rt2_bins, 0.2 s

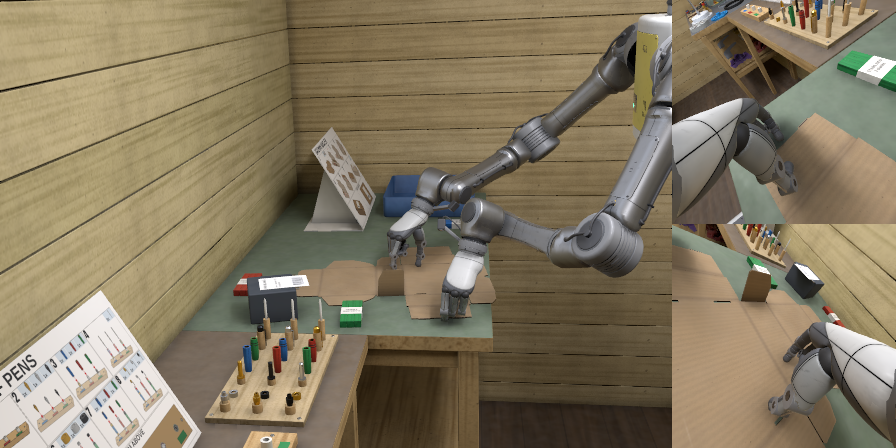R 675 -122 19, 1 0 -100, 77 63 1, 41, tips 12 11 134, 16 90 136, 7 47 78, -11 44 70. L 557 178 8, 17 -26 -95, -22 -95 22, 22, tips 15 -23 122, 17 -77 123, 6 -47 80, -11 -43 71. Base. Camera 500 1900 720, 17 -95 -27, -99 -16 -5

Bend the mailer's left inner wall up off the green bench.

0 128 128 128 128 128 128 138 128 128 128 128 128 128 128 128 128 128 128 128 128 124 128 128 128 128 198 128 128 128 128 128 128 128 128 128 128 128 128 128 128 128
